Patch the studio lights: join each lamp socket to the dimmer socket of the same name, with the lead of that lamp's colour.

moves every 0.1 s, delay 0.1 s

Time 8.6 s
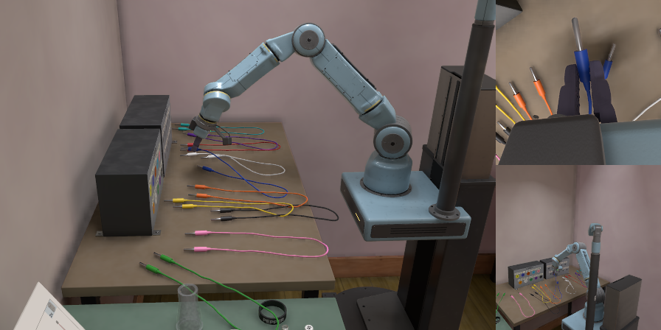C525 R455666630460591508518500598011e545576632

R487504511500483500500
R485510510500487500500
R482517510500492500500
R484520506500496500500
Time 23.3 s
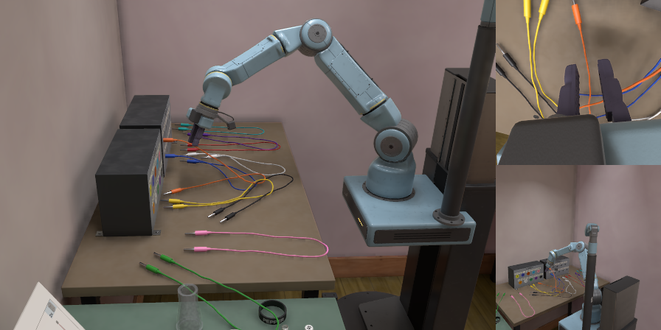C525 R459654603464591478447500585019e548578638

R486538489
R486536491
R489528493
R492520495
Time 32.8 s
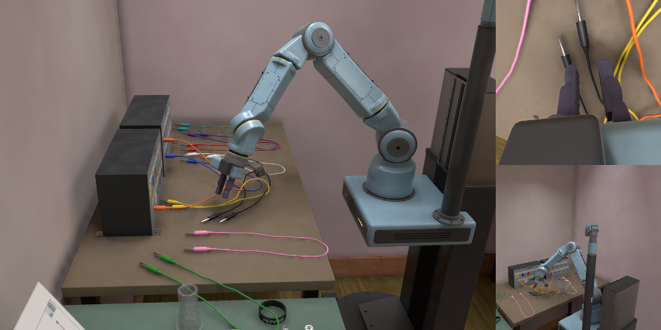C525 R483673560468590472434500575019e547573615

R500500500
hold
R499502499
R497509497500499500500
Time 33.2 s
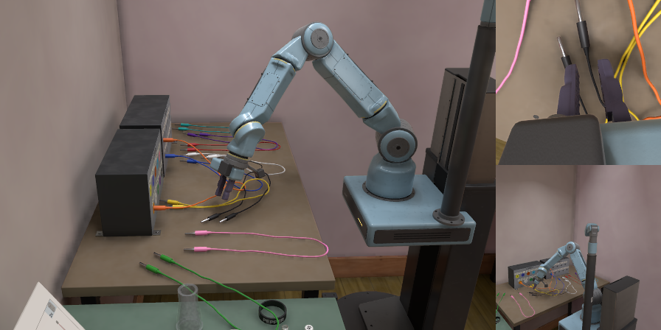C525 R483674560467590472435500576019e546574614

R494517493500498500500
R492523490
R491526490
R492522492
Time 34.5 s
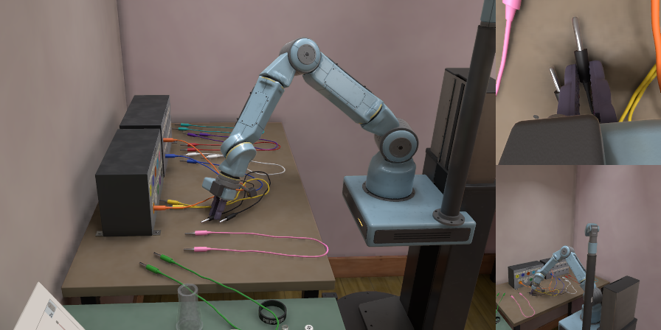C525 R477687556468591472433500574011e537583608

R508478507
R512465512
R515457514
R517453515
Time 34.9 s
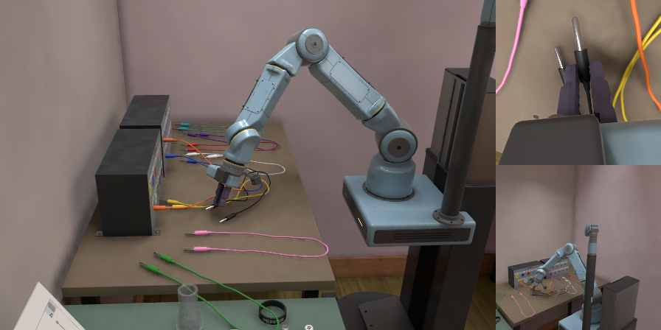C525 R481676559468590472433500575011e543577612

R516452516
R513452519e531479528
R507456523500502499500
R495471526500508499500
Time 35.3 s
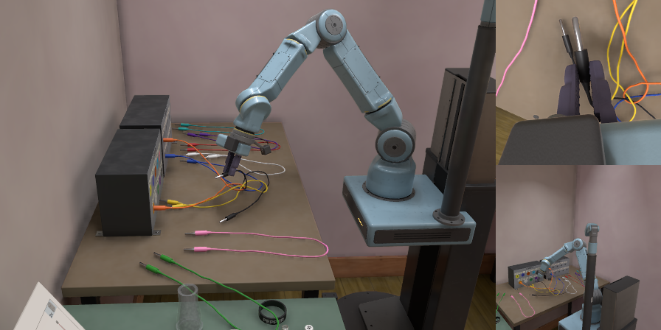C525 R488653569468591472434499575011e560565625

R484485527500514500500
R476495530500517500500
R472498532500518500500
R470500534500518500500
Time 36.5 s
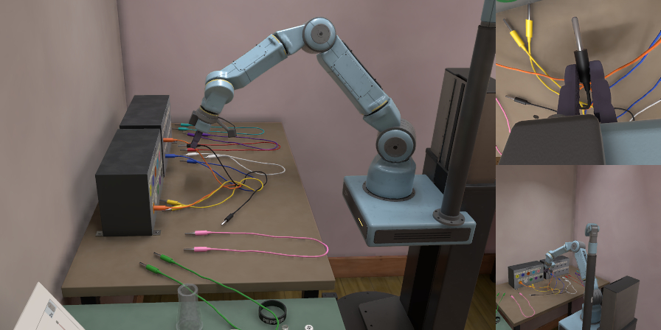C525 R457654605459591498495500600011e551571625

R484532500
R485533499
R486532499
R489527499
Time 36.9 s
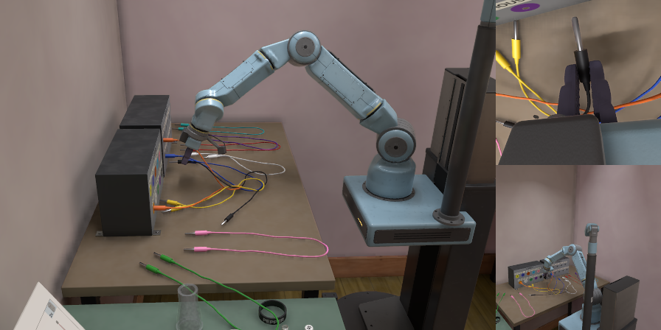C525 R449671605459591498495500600011e539584625

R490521500
R495512500
R498504500
hold
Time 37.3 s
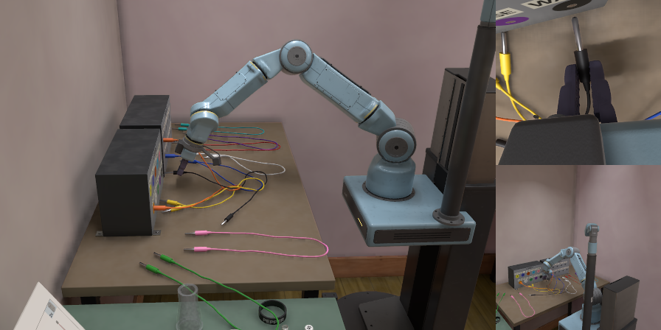C525 R447677605459591498495500600011e535588624

hold
hold
R498499500
R494499500
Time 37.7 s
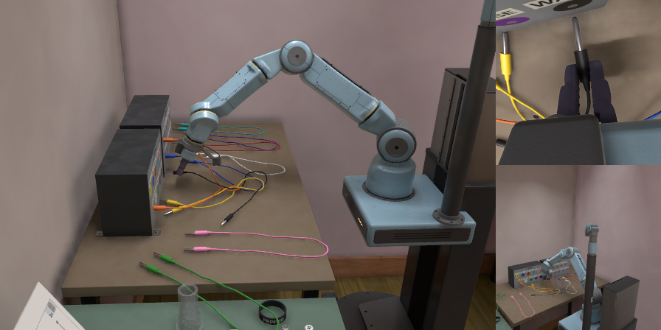C525 R446676605459591498495500600011e535588624

R492500500
R491500499
R489500499
R485500499
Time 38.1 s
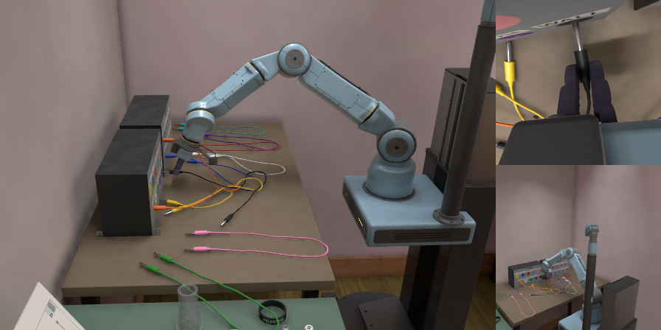C525 R443676605459591498495500600011e534590624

R484500499
R483500499
R483500499
R482501499
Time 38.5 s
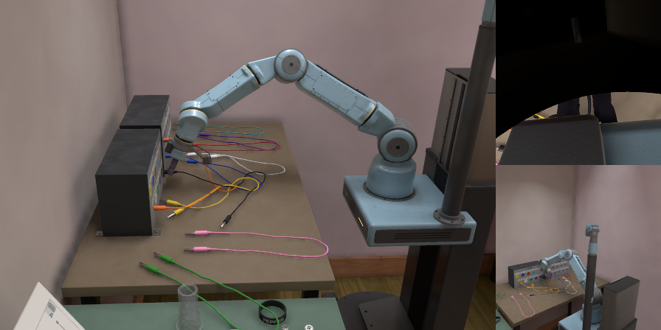C525 R438676605460592498496500600011e530596623

R487501499
hold
hold
R495500499
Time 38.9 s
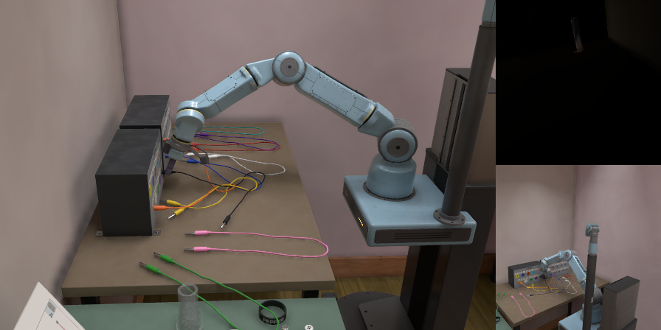C525 R437676605461592498496500600011e529596623

R500500500500499503510
R500500500500499502508
R500500500
hold
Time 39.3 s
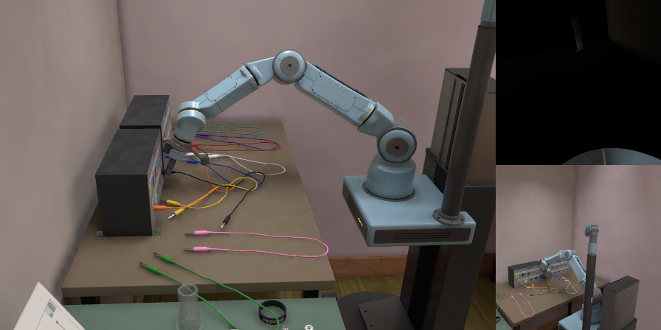C525 R437676605459591498495500600019e530595623

hold
hold
hold
R504490499
R510479498
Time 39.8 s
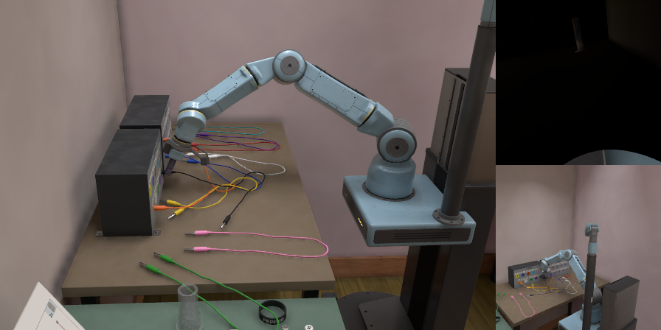C525 R438676604459591498495500600019e530595623

R516466499
R519458500e523470505
R522453500e526469505
R522456497500499500500e527471503
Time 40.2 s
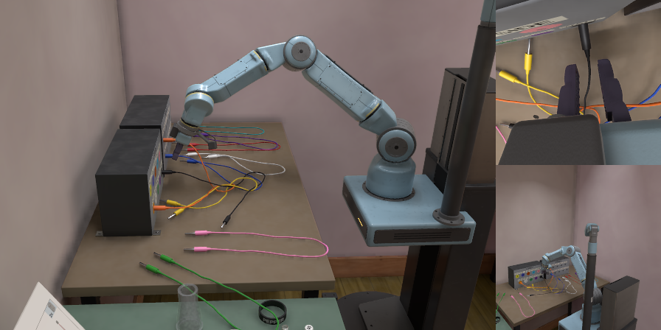C525 R445660604459591498495500600019e538585624

R519470490500493500500
R514487484500486500500
R511497481500483500500
R512499478500482500500
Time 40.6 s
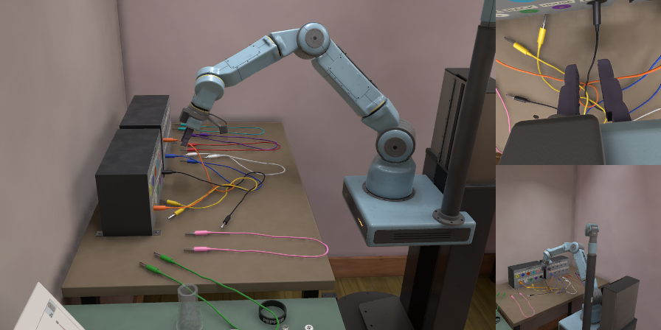C525 R452649599459591493481500598019e546576625

R513500476500482500500
R512500476499483500500
R512500477499483500500
R512500478500483500500
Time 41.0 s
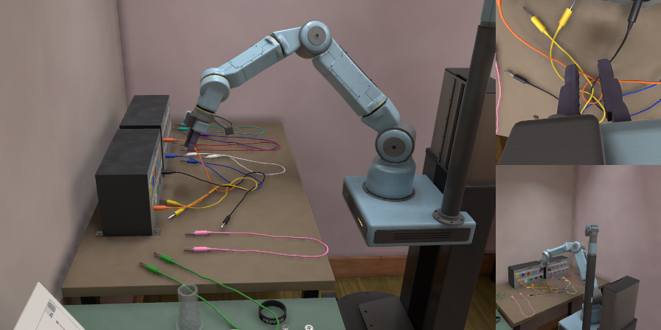C525 R457649589462591482456500590019e548575628

R512501478500483500500
R510503478499483500500
R508507479499484500500
R505513480500486500500
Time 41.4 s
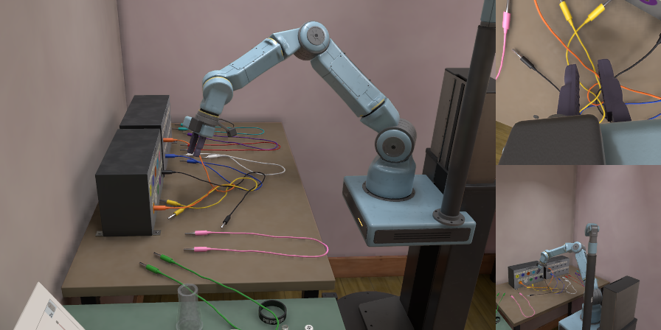C525 R462650579468591473435500576019e547576630

R499524480500491500500
R492534482
R489539484
R489538486
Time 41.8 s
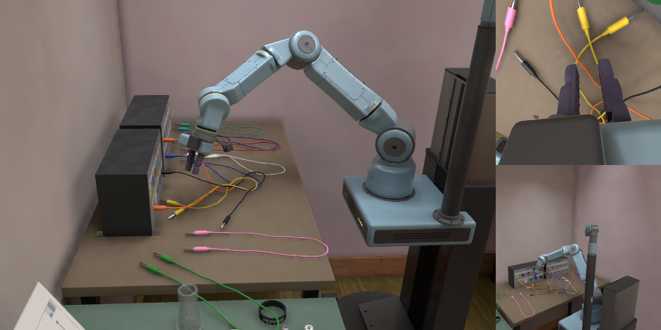C525 R461662571471591469427500568019e540583628

R491531489
R493522493e488515495
R496511497e494509499
Re498503500
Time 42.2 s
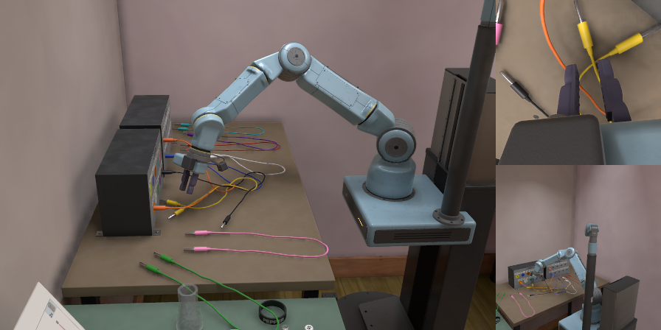C525 R457674567471591469427500568019e532592624

hold
hold
R497509497501497500500
R495517494501495500500
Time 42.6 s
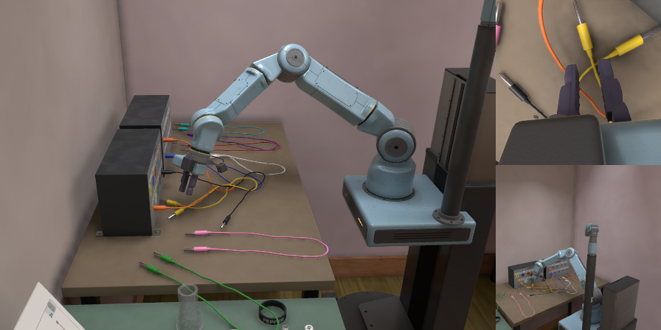C525 R457674567471591469427500568019e532592624

R493524492501496499500
R493525492
R493522492
R495515495500500501480
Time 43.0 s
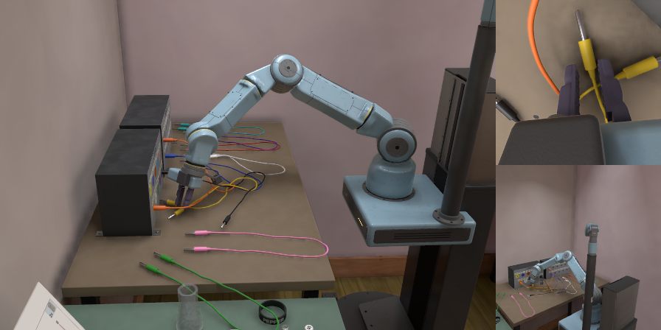C525 R453685563474591469424500564019e526601620

R497507499
R497502501
R498500502
hold
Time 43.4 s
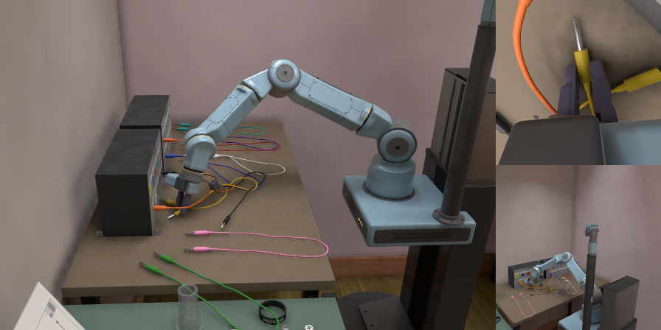C525 R452687563473591469423499564012e525603620

hold
hold
R503490503
R506479507
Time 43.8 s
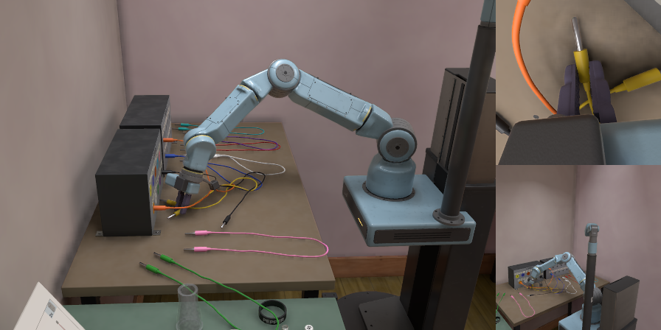C525 R452687563473591469423499564011e525603620

R509466512
R512459515
R513454516500500499500
R513453515e522474517
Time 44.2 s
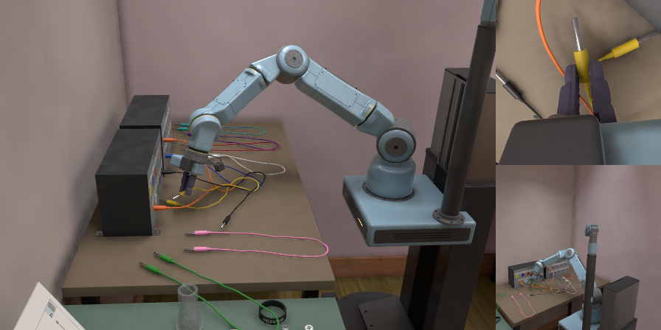C525 R457672568473591469424499565011e532593624

R513453512
R512454508500501500500
R506467498500507500500
R500484489500513500500
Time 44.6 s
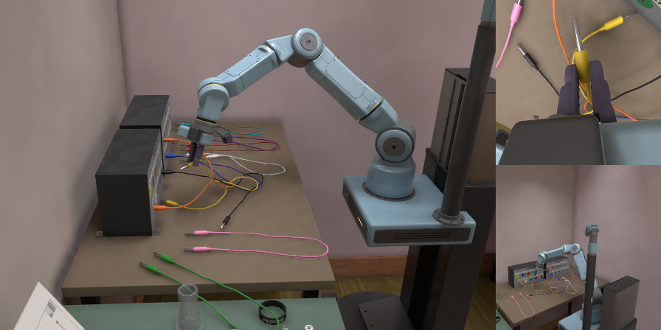C525 R462651572471591470427499568011e543580628

R496494482500516500500
R495497479500517501500
R494499477500518501500
R494500476500518500500
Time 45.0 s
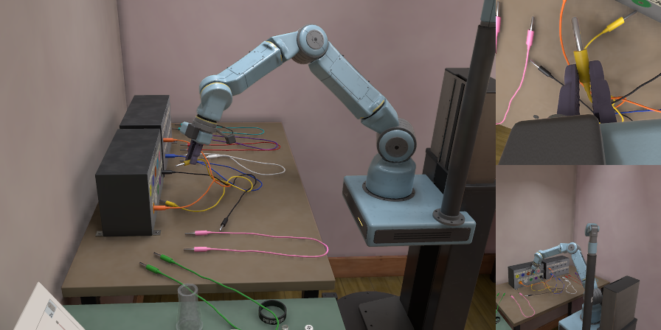C525 R460649565465591477443499582011e544577619

R494499475500517501500
R494500476500516501500
R494500475500517500500
R494501476500517500500
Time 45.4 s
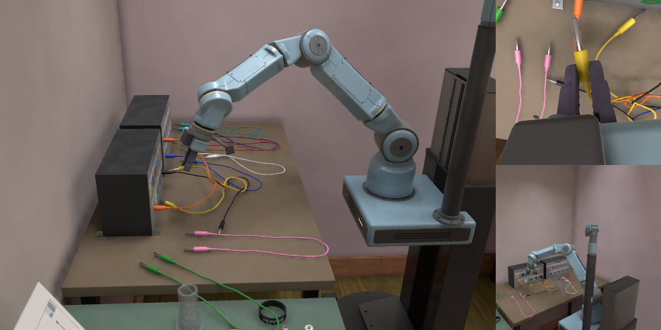C525 R457649553460591487469500595011e543577601

R495501480500517501500
R495503483500517501500
R492510484500512500500
R488518484500507500500
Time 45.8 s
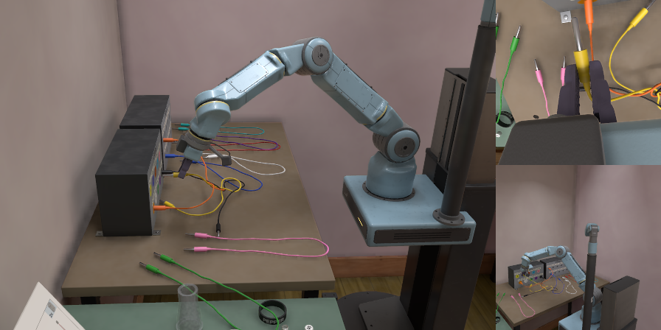C525 R454651545457590497491499600011e542581589

R488521490500504500500
R491518495
R495509499
hold
